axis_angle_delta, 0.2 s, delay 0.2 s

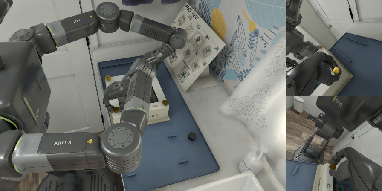R 324 49 128, 0 -1 -100, -98 21 -1, 16, tips 15 30 125, 24 60 126, 6 62 125, -10 43 56, -22 42 51. L 500 286 114, 0 5 -100, 99 -14 -1, 16, tips 14 -29 125, 24 -61 125, 6 -58 125, -10 -43 56, -22 -42 51. Base. Camera 354 -525 822, 9 67 -74, 99 -12 2

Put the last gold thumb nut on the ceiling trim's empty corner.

right position: -0.1 -0.1 -1.3; rotation: -0.79 -0.61 -0.06 0.7; gripper: 0.2; thumb: 0.1 1.3 -0.3; index: -0.1 -0.6 -0.2; middle: 0.0 -0.5 -0.2; ring: 0.0 0.0 0.0; little: 0.0 0.0 0.0
left position: 0.0 0.1 -0.1; rotation: 0.79 -0.61 0.06 0.5; gripper: 0.1; thumb: 0.0 -1.4 -0.4; index: -0.1 0.7 -0.2; middle: 0.1 0.2 -0.1; ring: 0.0 0.0 0.0; little: 0.1 0.0 0.0
